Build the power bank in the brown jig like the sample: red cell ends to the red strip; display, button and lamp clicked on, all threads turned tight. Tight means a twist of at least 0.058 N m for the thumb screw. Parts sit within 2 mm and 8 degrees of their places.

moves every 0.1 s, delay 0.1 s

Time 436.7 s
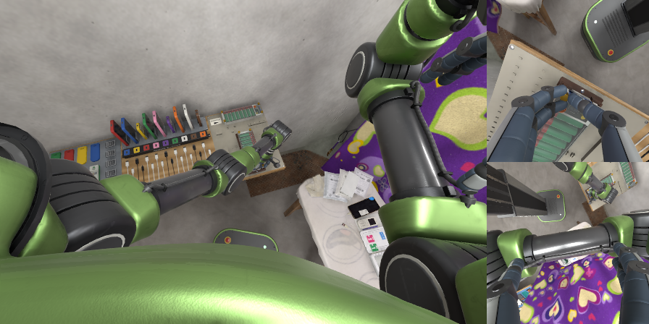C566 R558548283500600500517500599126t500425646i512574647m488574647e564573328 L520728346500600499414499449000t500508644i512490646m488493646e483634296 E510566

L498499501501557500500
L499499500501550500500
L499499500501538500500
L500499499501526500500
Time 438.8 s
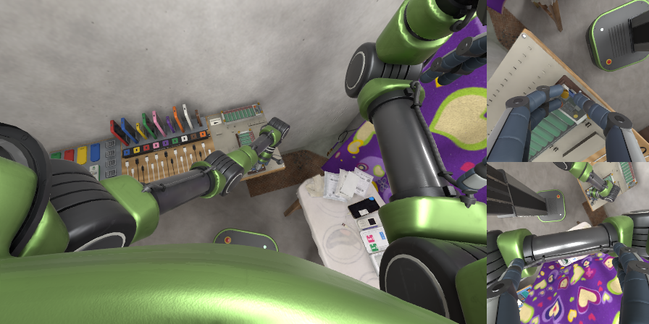C566 R558548283500600500517500599126t500425646i512574647m488574647e564573328 L520726346499600499459499409015t500517645i512485646m488484647e479635299 E510566

L501499498500434500500
L501499498500434499500
L501498500499434499500
L501499500499433499500
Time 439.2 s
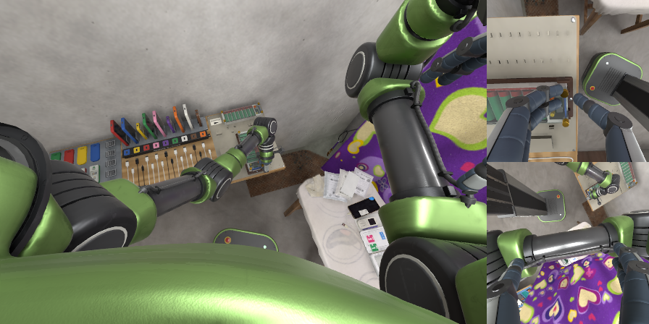C566 R558548283500600500517500599126t500425646i512574647m488574647e564573328 L521726346500600499543499410015t500517645i512485646m488484647e469642293 E510566

L501499501500433499500
L501499500500433499500
L501499501500434499500
L501499501501434499500
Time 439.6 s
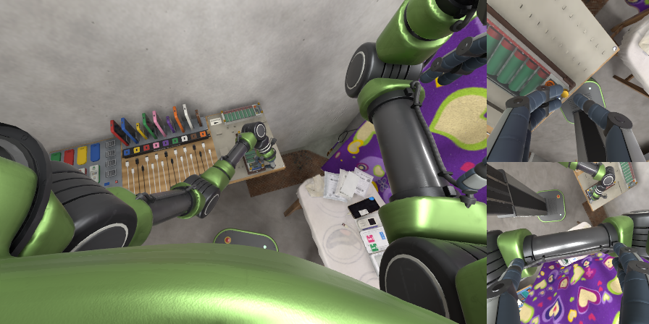C566 R558548283500600500517500599126t500425646i512574647m488574647e564573328 L522725346501600499591499458015t500517645i512485646m488484647e461649281 E510566

L501499502501434499500
L500501501501436499500
L499503501501440500500
L498506500500451501500
